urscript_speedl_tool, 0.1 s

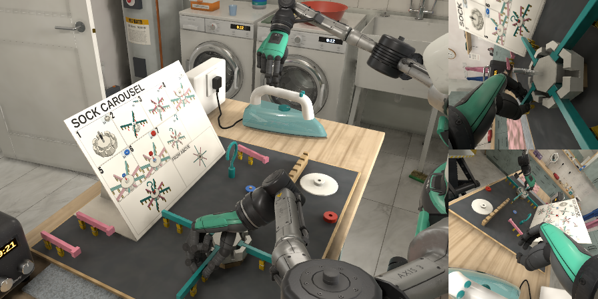R 152 445 1127, 0 100 0, -43 0 -90, 15, tips 15 34 123, 23 64 125, 6 63 124, -10 40 65, -21 39 59. L -43 597 547, -33 83 -45, 87 7 -49, 6, tips 15 -35 124, 23 -55 126, 6 -56 126, -10 -43 56, -22 -42 51. Base. Camera 648, 0 52 86, 100 0 0

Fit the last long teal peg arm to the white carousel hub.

speedl(in_tool([-0.064, 0.025, -0.019, 0.00, -0.29, -0.04]), a=5) # right
rq_move(223) # right
set_thumb([0.000, 0.000, 0.000]) # right
set_index([0.000, -0.011, 0.001]) # right
set_middle([0.000, 0.000, 0.000]) # right
set_ring([0.000, 0.000, 0.000]) # right
set_little([0.000, 0.000, 0.000]) # right
speedl(in_tool([-0.013, -0.004, -0.021, 0.00, 0.00, 0.00]), a=5) # left
rq_move(233) # left
set_thumb([0.001, 0.020, 0.002]) # left
set_index([-0.002, -0.020, 0.002]) # left
set_middle([0.001, -0.021, 0.004]) # left
set_ring([0.000, 0.000, 0.000]) # left
set_little([0.000, 0.000, 0.000]) # left
set_base([0.000, 0.000, 0.00])
